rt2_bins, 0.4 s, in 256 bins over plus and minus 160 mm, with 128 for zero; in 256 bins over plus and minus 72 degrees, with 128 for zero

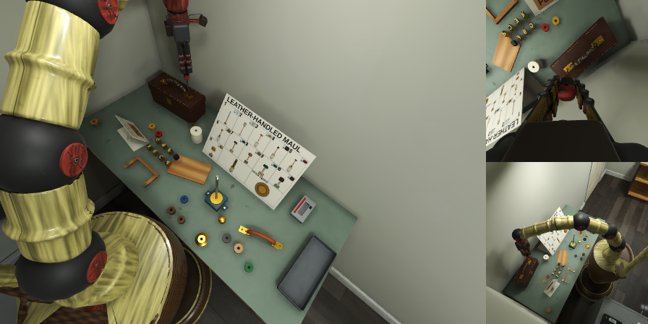R 764 35 299, 2 -1 -100, 88 48 2, 31. Base. Camera 54 -276 886, 50 0 -87, 20 -97 12

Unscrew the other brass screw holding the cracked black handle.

0 128 129 136 129 128 86 213 128 128 128
